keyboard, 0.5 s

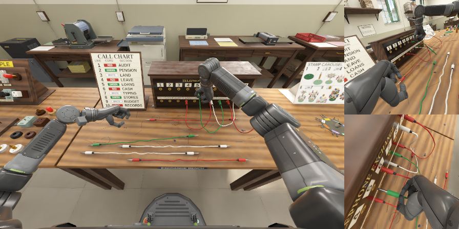R 156 440 536, -48 83 29, 84 52 -12, 0, tips 17 37 106, 19 53 108, 7 45 62, -10 43 56, -22 42 50. L -232 454 372, 52 85 0, -55 34 -77, 7, tips 18 -31 106, 18 -63 108, 6 -43 74, -10 -40 66, -22 -39 59. Base. Head 0 46. Camera 610, 0 73 68, 100 0 0

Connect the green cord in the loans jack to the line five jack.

R> w2
